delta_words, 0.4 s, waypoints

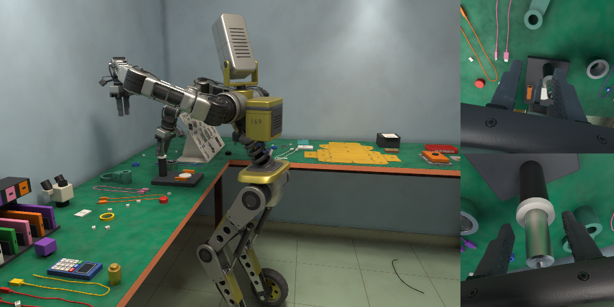R -326 401 1532, -32 94 13, -37 0 -93, 55. L -475 213 1508, 0 100 0, 31 0 95, 35. Base. Camera 540, 0 26 97, 100 1 0

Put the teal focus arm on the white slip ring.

R up 80 away 1 tipaway 0 L right 0 B500500500
